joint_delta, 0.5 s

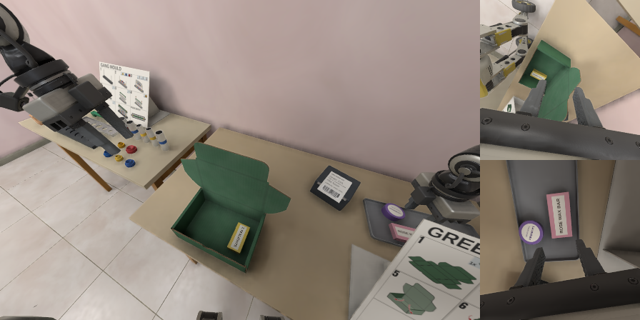R joints 81 86 -100 106 -105 77 -60, 345 -478 117, -3 -17 -98, -99 13 1, 51. L joints 94 74 -76 109 -67 94 -50, 383 284 321, 0 -35 -94, 100 1 0, 44. Torso joints 469. Base. Head 3 46. Camera 120 4 544, 70 4 -72, 5 -100 0

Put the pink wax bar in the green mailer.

R439484471416482415526500 B500500500
